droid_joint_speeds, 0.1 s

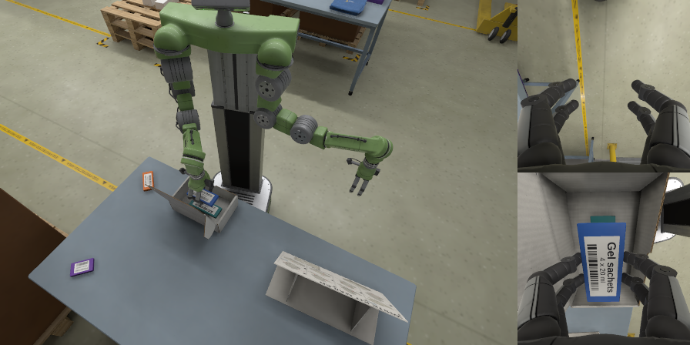R joints -27 -27 80 60 61 -149 -78, 416 -29 918, 0 0 -100, -97 25 0, 52, tips 18 -36 146, 18 33 146, -18 32 146, -18 -36 146. L joints 74 -4 78 33 51 -136 -39, 207 643 924, 0 0 -100, -96 27 0, 80, tips 19 48 147, 18 -48 147, -18 -48 147, -18 48 147. Torso joints 719. Base. Camera 998 322 1959, -58 -11 -80, -21 98 2

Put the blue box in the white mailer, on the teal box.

[0.03, 0.14, -0.57, 0.16, -0.43, 0.55, -0.45, 0.70, 0.000, 0.000, 0.000, 0.010, -0.004, 0.008, 0.010, -0.005, 0.005, 0.010, 0.002, 0.006, 0.00, 0.00, -0.03, 0.01, -0.01, 0.02, -0.01, 0.37, 0.000, 0.000, 0.000, 0.000, 0.000, 0.000, 0.000, 0.000, 0.000, 0.000, 0.000, 0.000, 0.008, 0.000, 0.000, 0.00]
